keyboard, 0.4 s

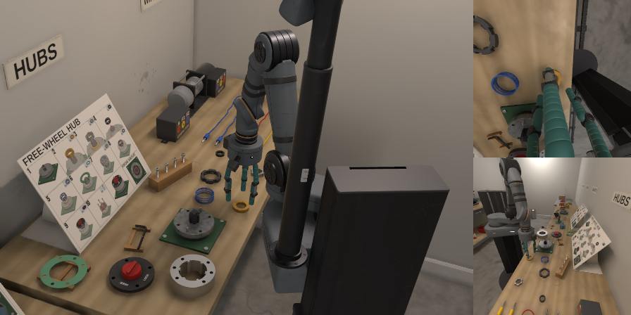R 77 960 1259, 0 100 -1, 94 0 34, 66. Base. Camera 1013, 4 55 84, 100 -7 0

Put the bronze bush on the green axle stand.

> d1 f11 s1
